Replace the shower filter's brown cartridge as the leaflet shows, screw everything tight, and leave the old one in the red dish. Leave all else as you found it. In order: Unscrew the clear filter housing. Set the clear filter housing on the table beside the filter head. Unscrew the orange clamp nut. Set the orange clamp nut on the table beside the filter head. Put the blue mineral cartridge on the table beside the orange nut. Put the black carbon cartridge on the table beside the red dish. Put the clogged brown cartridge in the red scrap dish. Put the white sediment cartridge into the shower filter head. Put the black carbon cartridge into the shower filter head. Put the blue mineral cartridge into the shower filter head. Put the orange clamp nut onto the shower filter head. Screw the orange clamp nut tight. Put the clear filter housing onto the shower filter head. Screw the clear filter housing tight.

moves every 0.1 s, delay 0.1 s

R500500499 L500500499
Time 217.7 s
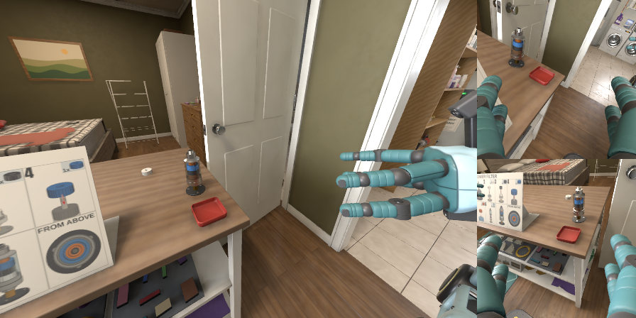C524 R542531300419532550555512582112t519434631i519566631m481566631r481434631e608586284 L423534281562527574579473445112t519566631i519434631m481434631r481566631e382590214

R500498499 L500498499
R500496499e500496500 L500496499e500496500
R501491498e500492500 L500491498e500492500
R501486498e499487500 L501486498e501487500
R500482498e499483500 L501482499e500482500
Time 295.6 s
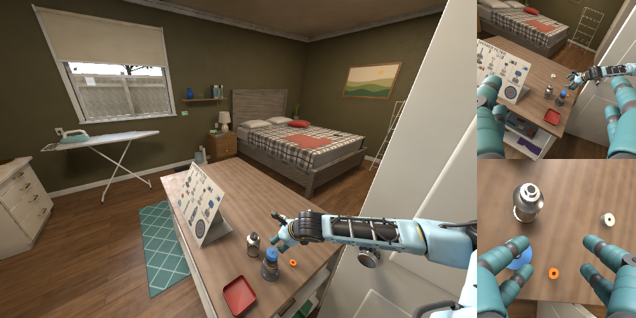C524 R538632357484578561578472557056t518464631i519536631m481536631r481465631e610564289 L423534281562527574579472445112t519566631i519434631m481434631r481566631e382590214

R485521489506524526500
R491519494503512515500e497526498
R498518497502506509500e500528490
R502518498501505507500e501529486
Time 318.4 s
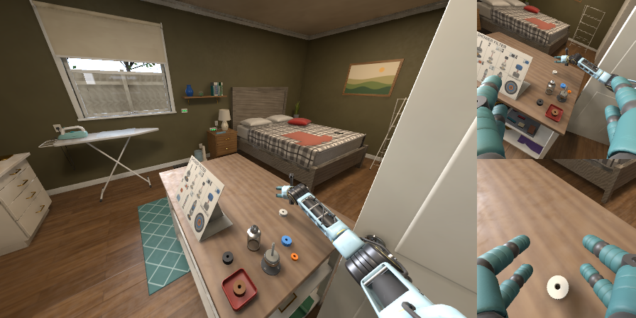C524 R565630424507556583600500492055t519464631i519536631m481535631r481464631e580598304 L424535280562527574579473445112t519566631i519434631m481434631r481566631e383592213

R500524499e498525501 L500525498e500525500
R500523499e499525501 L500524499e500525500
R500524499e499525501 L500524499e500525501
R500524499e499525501 L500525499e500525501
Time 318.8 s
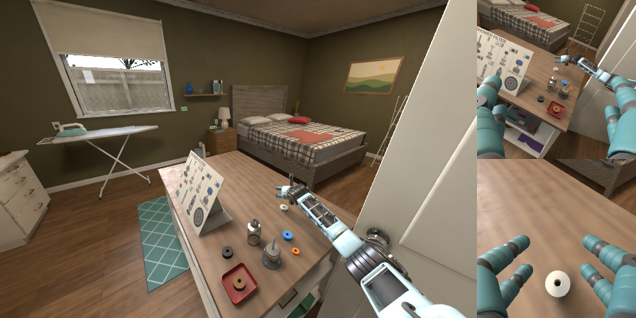C524 R565630424506556583600500492055t519464631i519536631m481535631r481464631e580598304 L424535280562527574579472445112t519566631i519434631m481434631r481566631e383592213

R500521499e500524501 L500522498e498523501
R501515499e500521501 L500516498e497516502
Re500512501
hold
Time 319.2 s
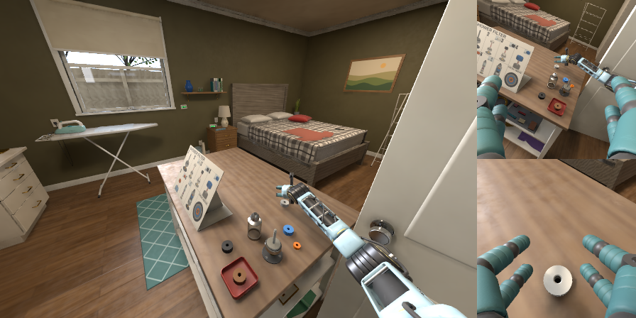C524 R565628424507556583600500492055t519464631i519536631m481535631r481464631e580597304 L424534280562527574579472445112t519566631i519434631m481434631r481566631e382590213

hold
hold
R500513498 L500500499
R500526498
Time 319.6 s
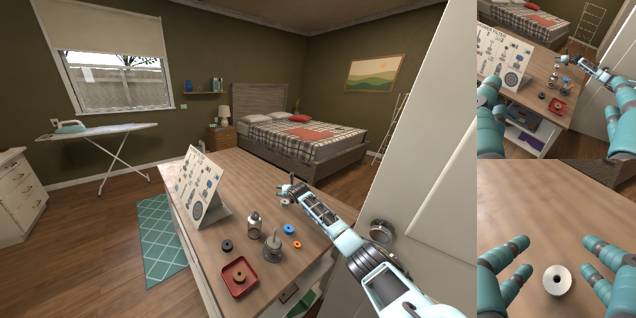C524 R565630424506556583600500492055t519464631i519536631m481535631r481464631e580598305 L424534280562527574579472445112t519566631i519434631m481434631r481566631e382590213

R500533498
R500530499
R500523499
R500516499
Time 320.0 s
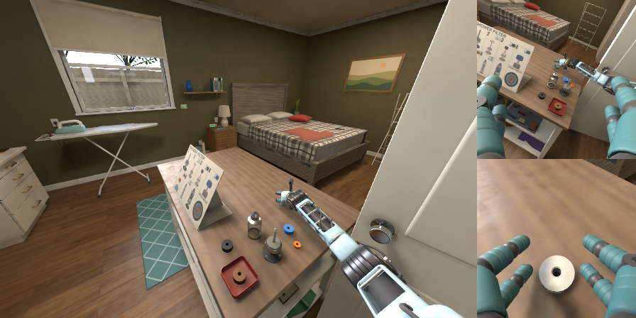C524 R565639424506556583600500492055t519464631i519536631m481535631r481464631e577600304 L423534280562527574579472445112t519566631i519434631m481434631r481566631e382590213

R500509498
hold
hold
hold
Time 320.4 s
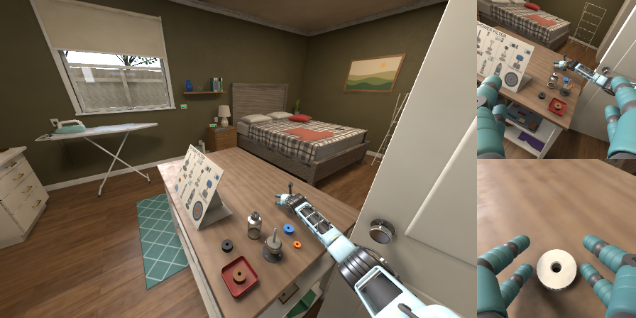C524 R565642424506556583600500492055t519464631i519536631m481535631r481464631e576601304 L423534280562527574579472445112t519566631i519434631m481434631r481566631e382590213

Rt500505500i500495500m500495500r500505500
hold
Rt500505500i500495500m500495500r500505500
Rt500505500i500495500m500495500r500505500
Rt500505500i500495500m500495500r500505500
Rt500501500i500499500m500499500r500502500
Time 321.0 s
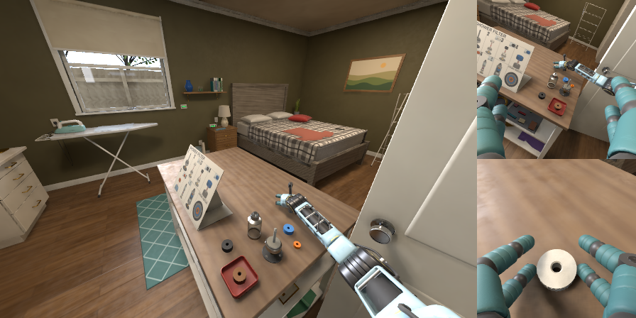C524 R565642424506556583600500492043t519471631i519530631m481530631r481470631e576601304 L424534280562527574579472445112t519566631i519434631m481434631r481566631e382590213

Rt500507498i500489497m500488497r500512497
Rt500514496i500478493m500477493r500523493
Rt500519494i500471489m500469489r500530489
Rt500496501i500506502m500498500r500502500
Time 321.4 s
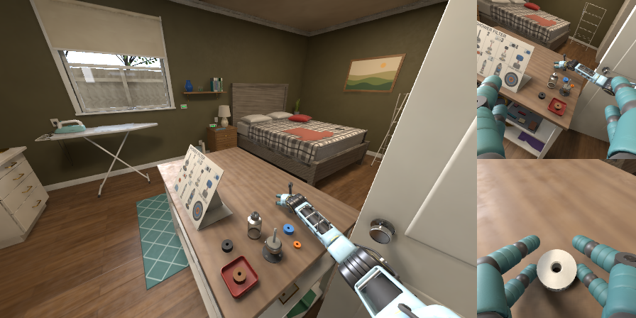C524 R565642424507556583600500492018t519481629i519516628m481527631r481473631e576601304 L423534280562527574579472445112t519566631i519434631m481434631r481566631e382590213

R500497499t500489503i500515505
R500487499r500502501
R500477499m500496500r500504500
R501479499
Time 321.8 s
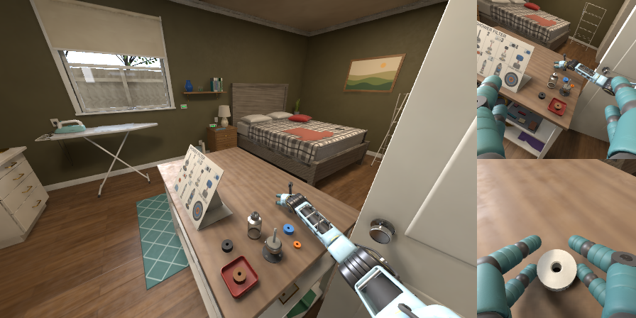C524 R565640424507556583600500492033t519475631i519524631m481529631r481471631e577600304 L424534280562527574579472445112t519566631i519434631m481434631r481566631e382590213

Rm500495500r500505500
R500495499
Rm500494499r500506499
hold
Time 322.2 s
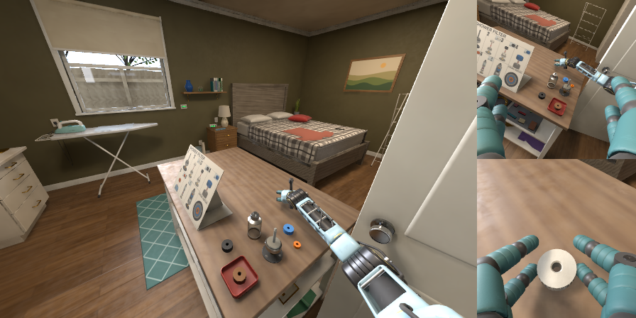C524 R565636424507556583600500492035t519474631i519526631m481529632r481471632e578600304 L423534280562527574579472445112t519566631i519434631m481434631r481566631e382590213

Rr500507498
R500497499m500493498 L500498498
R500492499e500491502 L500493498e500493500
R500485499m500492498r500507498e500483502 L500485499e500485500
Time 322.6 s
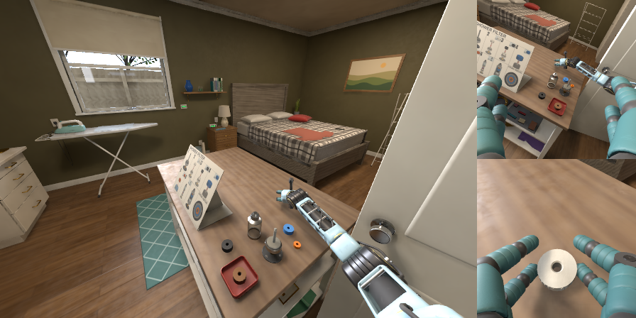C524 R565635424507556583600500492035t519474631i519526631m481529632r481472631e578599304 L423534280562527574579472445112t519566631i519434631m481434631r481566631e382590213

R500476499m500492498e500476501 L500476499e500477501
R501469498m500491498r500508498e500473501 L501469498e498470502
R500466498e500471501 L501467498e498468502
R500467499m500491498r500509498e500471501 L500468498e498469501
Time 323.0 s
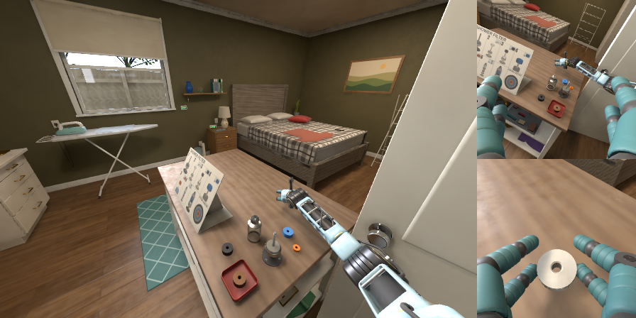C524 R565634424507556583600500492035t519474631i519526631m481528631r481472631e579598304 L424533280562527574579473445112t519566631i519434631m481434631r481566631e382588214

R500472499m500490498e499473501 L500473499e500473500
R500473499r500510498e498474501 L500474499e500474500
R500473499e498474501 L500474499e500474500
R500473499m500489498e498473501 L500473499e500474501
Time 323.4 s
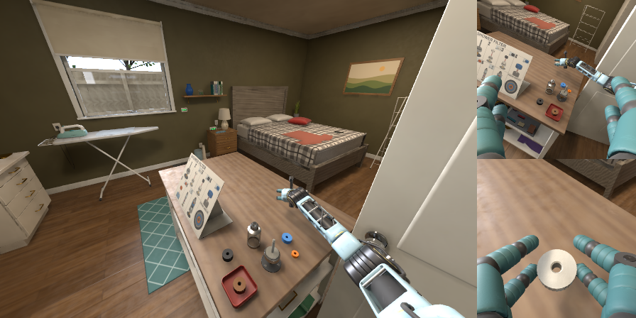C524 R565634424507556583600500492035t519474631i519526631m481528631r481472631e579598304 L424532280562527574579472445112t519566631i519434631m481434631r481566631e381587214

R500473498r500511499e499473501 L500473498e500474501
R500474498e498473501 L500474498e501475500
R500478498m500488497r500512498e497474501 L500479498e503479499
R500486499e496481501 L500486499e503486499
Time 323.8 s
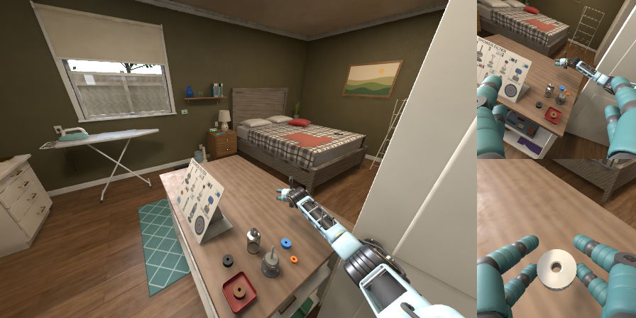C524 R565634424507556583600500492035t519474631i519526631m481528631r481472632e579598304 L423532280562527574579473445112t519566631i519434631m481434631r481566631e382588213

R500493499m500487497 L500494499
Rr500512497
Rr500513497
Rm500486497
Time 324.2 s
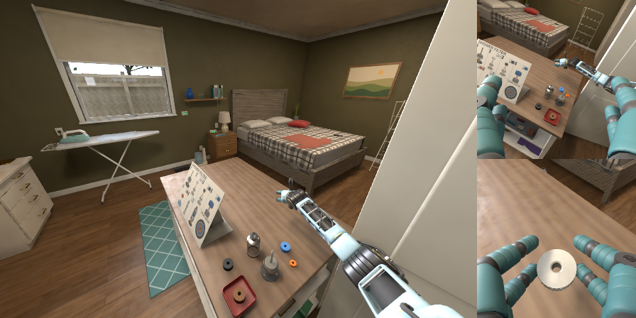C524 R565636424506556583600500492035t519474631i519526631m481528631r481472632e578599304 L423534280562527574579472445112t519566631i519434631m481434631r481566631e382591213

hold
Rr500514496
R499498496
R496497488500499500500m500485496
R491496476500498500500r500514496
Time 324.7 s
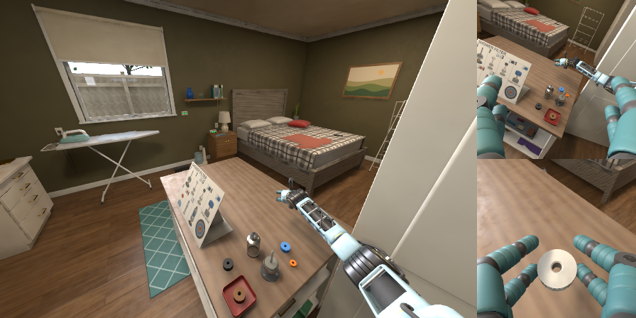C524 R565635423506556583600500492035t519474631i519526631m481528631r481473631e580600303 L423534280562527574579472445112t519566631i519434631m481434631r481566631e382591213

R484495461500496500500m500484496
R479493450500495500500
R476493443500494500500r500515496e534502468
R474493440500494500500m500483496e533498469
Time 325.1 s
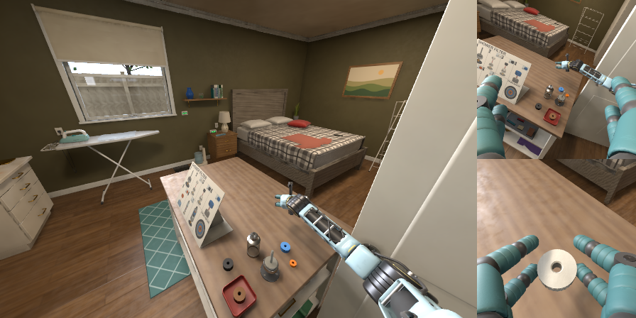C524 R558633408503556583600500497036t519474631i519526631m481528631r481473631e590602293 L423534280562527574578472444112t519566631i519434631m481434631r481566631e382591213

R474494439499494500500
R474496439499494500500
R474497440499494500500
R474499440500494500500m500482495r500516495e518496473
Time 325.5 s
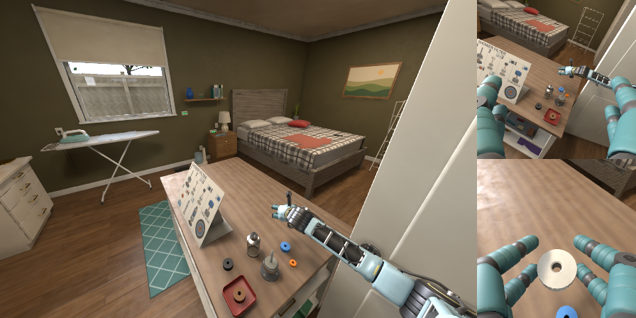C524 R549632388497556583600500504036t519474631i519526631m481528631r481473631e599601283 L423534280562527574578472444112t519566631i519434631m481434631r481566631e382590213

R474499440500494500500e514500472
R474500439500494500500e507509467
R474500439499494500500m500481495e504513465
R476501442499494500500r500517496e503510467
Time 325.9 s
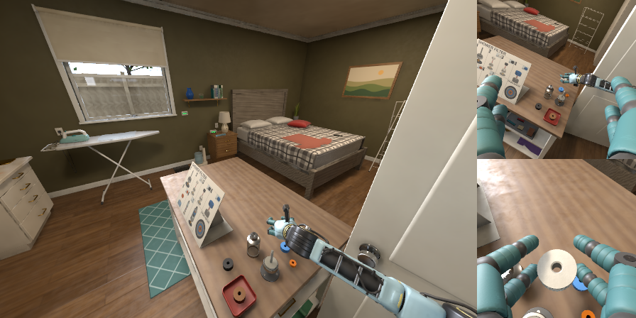C524 R540632368491556582599500511036t519474631i519526631m481528631r481473631e602603272 L423534281562527574578472444112t519566631i519434631m481434631r481566631e382591214

R480506450500494500500e502507472
R484512461500495500500e501505478
R490511476m500481494
Rm500480494r500518495
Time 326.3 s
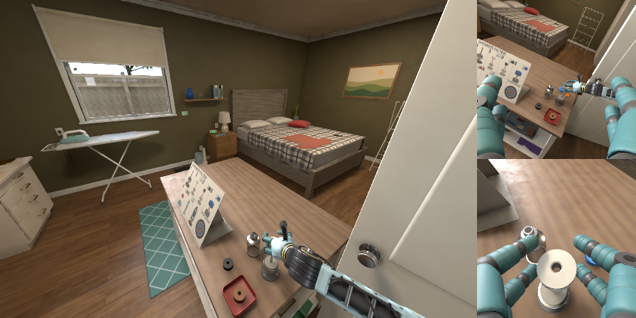C524 R534635354487556582599499517036t519474631i519526631m481527631r481472631e603605264 L423534281562527574578472445112t519566631i519434631m481434631r481566631e382590214

hold
Rr500519495
hold
Rm500480494
R501502499r500520495
R501506499
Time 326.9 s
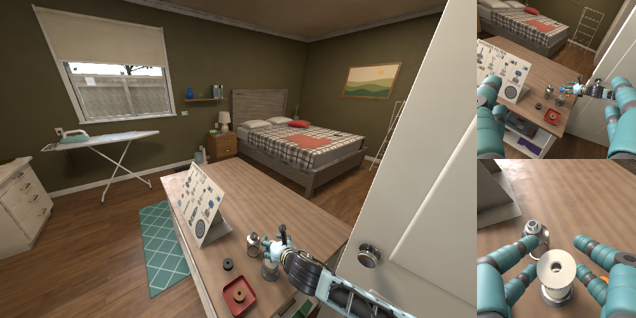C524 R533635353486556582599500517036t519474631i519526631m481527631r481472631e603605263 L423534281562527574579472445112t519566631i519434631m481434631r481566631e382590214

R501511499
R501513499m500479493r500520494e495508493
R501518499r500521494e490513488
R501524499e487515485
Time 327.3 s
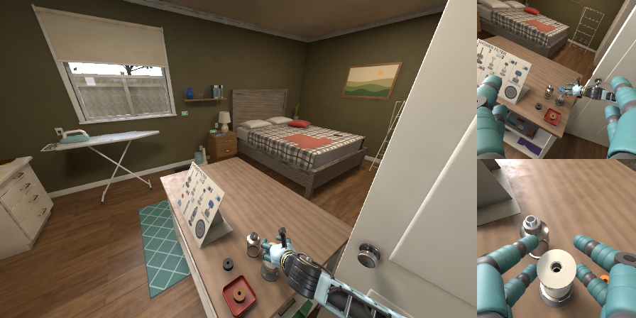C524 R533640353486556582599500517036t519474631i519526631m481527631r481472631e601607261 L423534281562527574579472445112t519566631i519434631m481434631r481566631e382590214

R501531499e487514486
R500535499e488512489
R500533499m500478493e490510492
R500526499r500522493e492507495
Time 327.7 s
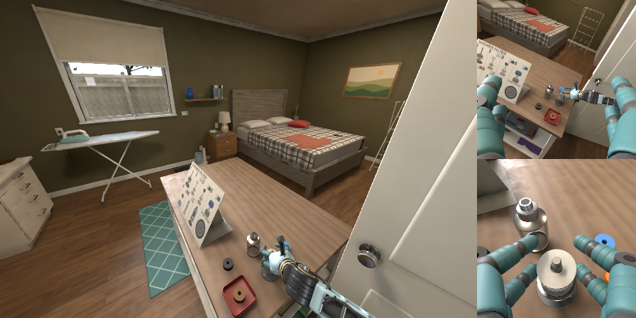C524 R533651353486556582599500517036t519474631i519526631m481527631r481472631e597612257 L423534281562527574579472445112t519566631i519434631m481434631r481566631e382590214

R500516498
R501508499
R501503499r500523493
hold
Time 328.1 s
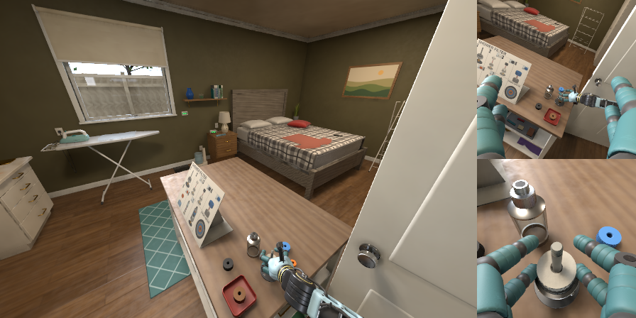C524 R534656353486556582599499517036t519474631i519526631m481527631r481473631e596613256 L423534281562527574579472445112t519566631i519434631m481434631r481566631e382591214

hold
Rm500477493
Rr500524493
hold
R501500500
Rm500477492
Rr500524492
Rm500476492r500525492
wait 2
Rt500492500i500508500m500483494r500518494
Rt500486500i500514500m500491496r500510496
Rm500494497r500507497
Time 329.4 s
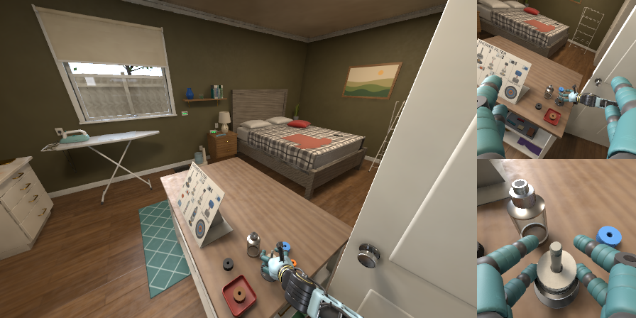C524 R534656353486556582599500517042t519470631i519529631m481527631r481473631e596613256 L423534281562527574579472445112t519566631i519434631m481434631r481566631e382591214

Ri500509500m500496498r500505498
Rm500498499r500503499
Rm500500499r500501499
Rm500502500r500499500
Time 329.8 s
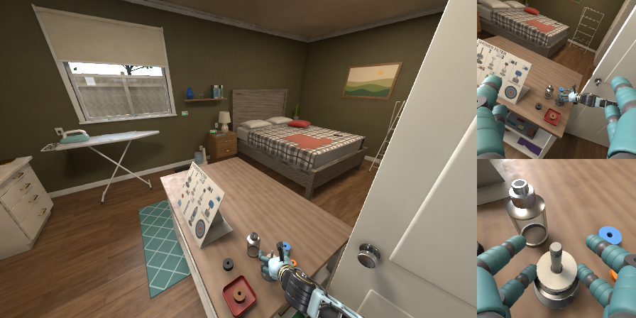C524 R534656353486556582599500517063t519460631i519539631m481529630r481472630e596613256 L423534281562527574579472445112t519566631i519434631m481434631r481566631e382591214

Rm500503500r500497500
Rm500505501r500495501
Rm500508501r500493501
Rm500508501r500492501
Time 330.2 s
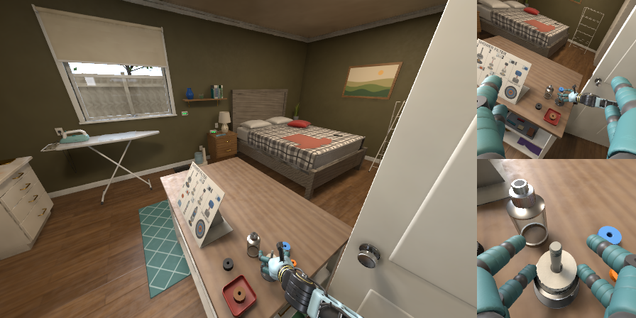C524 R534656353486556582599500517063t519460631i519540631m481532630r481468630e596613256 L423534281562527574579472445112t519566631i519434631m481434631r481566631e382591214

Rm500506501r500493501
Rm500504500r500495500
hold
hold
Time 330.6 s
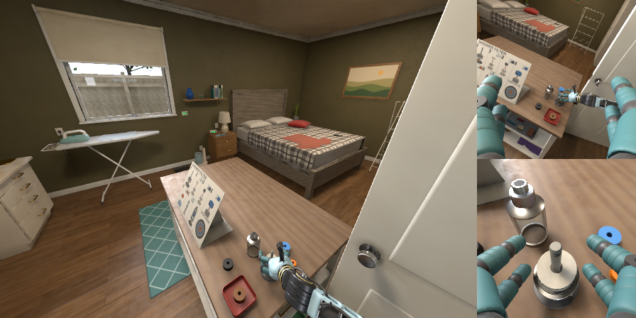C524 R534656353486556582599500517063t519460631i519540631m481540631r481460631e596613256 L423534281562527574579472445112t519566631i519434631m481434631r481566631e382591214

hold
R500486499t500501500i500499500m500499500r500501500
R500472499t500509500i500488499m500487499r500512499
R498455500t500504500i500496500m500496500r500504500e512489513
R492447501499498500500t500511499i500484498m500484498r500516498e511488520
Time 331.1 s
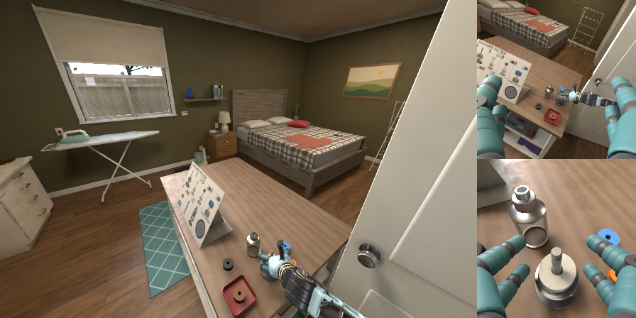C524 R534650353486556582599500517054t519464631i519535631m481535631r481465631e598611257 L423534281562527574579472445112t519566631i519434631m481434631r481566631e382591214

R476450503498495500500t500498500i500502500m500503500r500498500e501494532
R458462506497491499500e488503540
R447486508496488499500m500507501e475512540
R443508509496487499500e468517534
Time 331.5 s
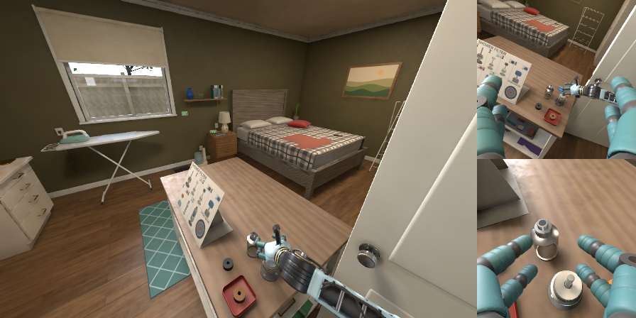C524 R524635355481558579597500523052t519465631i519533631m481534631r481467631e595611269 L423534281562527574579473445112t519566631i519434631m481434631r481566631e382591214

R444527508496486499500e466518525
R446538507496486499500e465517520
R448542506496486499500e464515517
R449543506496487499500e464512517
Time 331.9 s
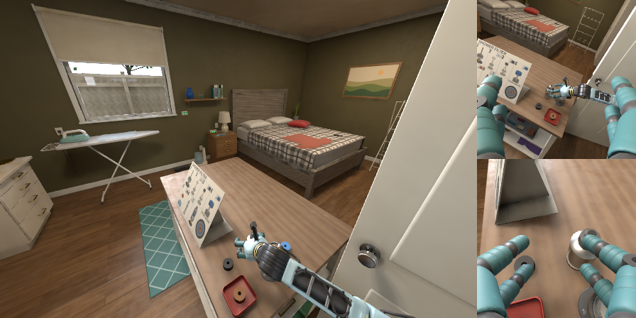C524 R505644358471563572593499538055t519464631i519535631m481536631r481465631e583617277 L423534281562527574579472445112t519566631i519434631m481434631r481566631e382590213

R455538505497488499500
R463531504497490499500
R477519502
R489509500
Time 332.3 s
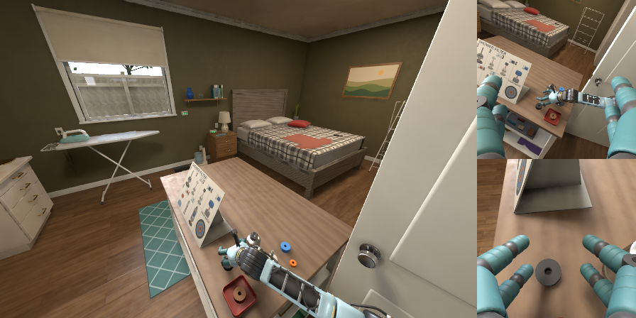C524 R490656360464566566587499549055t519464631i519535631m481536631r481465631e573620282 L423534280562527574579472445112t519566631i519434631m481434631r481566631e382590213

hold
hold
hold
hold
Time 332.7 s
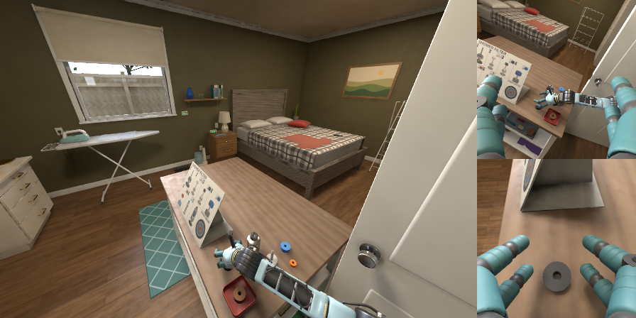C524 R488658360463566565586500550055t519464631i519535631m481536631r481465631e572620282 L423534280562527574579472445112t519566631i519434631m481434631r481566631e382590214

R501513500
R502526499
R502533499
R502530499
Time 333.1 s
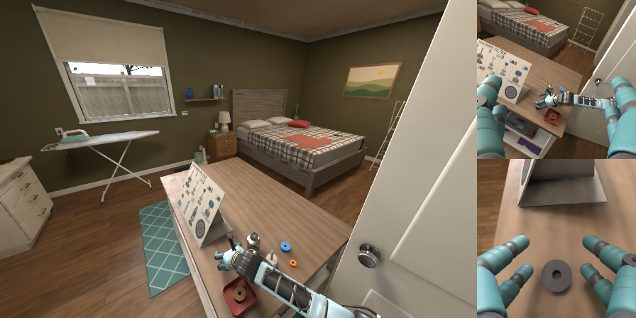C524 R488665360462566565586500550055t519464631i519535631m481536631r481465631e571621280 L423534280562527574579472445112t519566631i519434631m481434631r481566631e382590213

R501523499
R501517499
hold
R501504499
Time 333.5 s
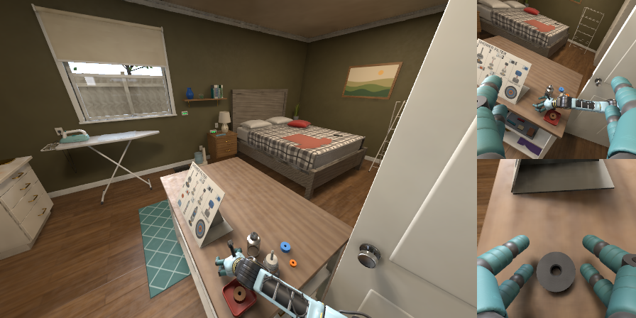C524 R488671360462566565586500550055t519464631i519535631m481536631r481465631e569623279 L423534280562527574579472445112t519566631i519434631m481434631r481566631e382590213

R501501499
hold
hold
Rt500506500i500495500m500495500r500505500
Rt500510500
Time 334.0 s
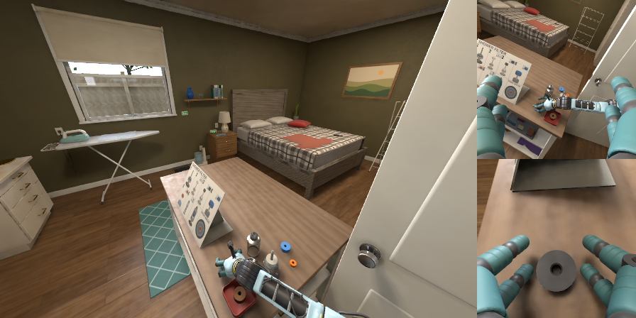C524 R488672360462566565586500550054t519465631i519535631m481535631r481465631e569623279 L423534280562527574579472445112t519566631i519434631m481434631r481566631e382590213

Rt500505500i500495500m500495500
Rt500505500i500495500m500495500r500505500
Rt500503500i500495500m500495500r500505500
Rm500495500
